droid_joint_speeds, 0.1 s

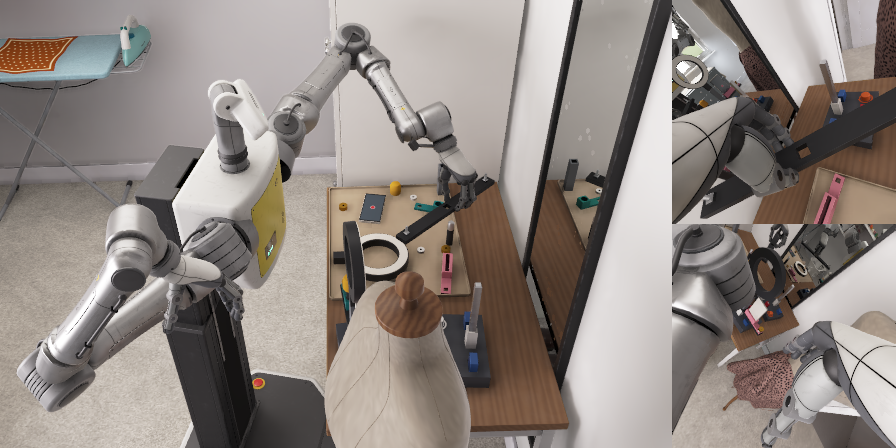R joints 125 147 -66 125 -47 113 158, 129 -426 571, -3 -23 -97, 76 63 -17, 104, tips 9 -10 133, 25 112 135, 7 113 135, -11 113 131. L joints 72 95 -82 134 75 -36 32, 537 304 311, -3 -7 -100, -84 55 -1, 29, tips 15 -26 134, 27 -71 136, 8 -72 135, -11 -47 60. Torso joints 795. Base. Camera 588 -1190 1515, -19 73 -65, 98 22 -4

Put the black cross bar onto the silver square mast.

[0.00, 0.00, -0.01, 0.00, -0.01, 0.00, 0.00, 0.00, 0.000, 0.000, 0.000, 0.000, 0.000, 0.000, 0.000, 0.000, 0.000, 0.000, 0.000, 0.000, 0.16, -0.50, 0.23, 0.06, -0.57, -0.79, 1.47, 0.86, 0.000, 0.000, 0.000, 0.000, 0.000, 0.000, 0.000, 0.000, 0.000, 0.000, 0.000, 0.000, 0.000, 0.000, 0.000, 0.00]
